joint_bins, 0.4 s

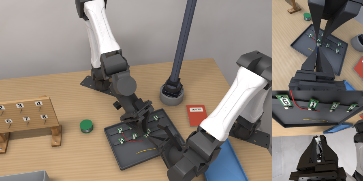R joints 47 -12 135 11 72 -16, 269 -18 84, 25 71 -66, -94 33 0, 17. L joints 24 13 123 36 34 99, 286 18 97, -26 -79 -55, -95 32 -1, 5. Camera 732 169 795, -64 -29 -71, -41 91 0

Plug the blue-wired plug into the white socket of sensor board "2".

128 128 128 129 129 128 23 128 130 128 126 126 129 12
